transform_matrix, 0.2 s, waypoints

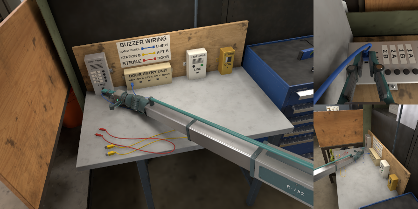R 982 735 50, 62 79 0, 0 0 100, 12. Base. Camera -100 530 824, 76 -6 -65, -16 -98 -9
matrix: -0.788 -0.005 0.615 0.982 0.615 0.001 0.788 0.735 -0.004 1.000 0.002 0.050; gripper: 0.012
base: 0.000 0.000 0.000

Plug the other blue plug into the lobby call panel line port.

matrix: -0.788 -0.005 0.616 0.995 0.616 0.001 0.788 0.735 -0.004 1.000 0.002 0.050; gripper: 0.000
